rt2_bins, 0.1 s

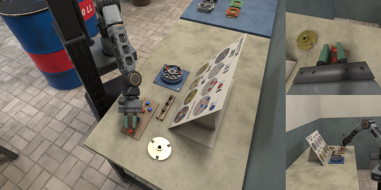R -140 -610 57, -47 -70 -54, -83 56 0, 21. Base. Camera -248 -947 706, 28 54 -79, 85 -53 -5

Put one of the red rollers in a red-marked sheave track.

0 126 126 125 128 128 128 199 128 128 128
